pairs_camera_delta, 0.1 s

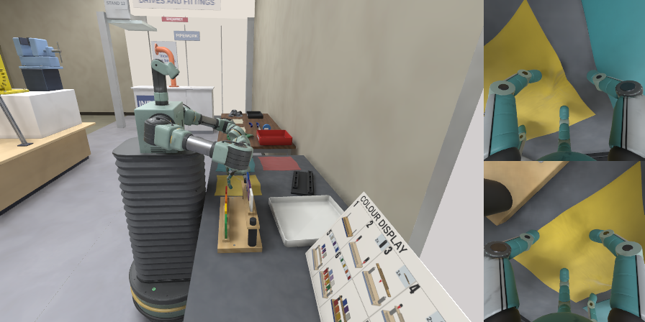R -5 137 1249, -1 93 37, -46 -33 82, 88, tips 0 -52 147, 45 26 147, -45 26 147. L -32 68 1423, -1 93 37, -4 -37 93, 80, tips 0 48 147, 42 -24 147, -42 -24 146. Base. Camera 617, 1 -93 -37

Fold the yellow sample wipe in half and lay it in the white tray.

R: position x=+2 y=-1 z=+1 rotation rx=+0.1 ry=-3.4 rz=-1.5 thumb thumb_x=+0 thumb_y=+0 thumb_z=+0 index index_x=+0 index_y=+0 index_z=+0 middle middle_x=+0 middle_y=+0 middle_z=+0 | L: position x=+0 y=-1 z=+3 grip=+1 thumb thumb_x=+0 thumb_y=+1 thumb_z=+0 index index_x=+0 index_y=-1 index_z=+0 middle middle_x=+0 middle_y=+0 middle_z=+0 | base forward=+0 left=+0 turn_left=+0.0
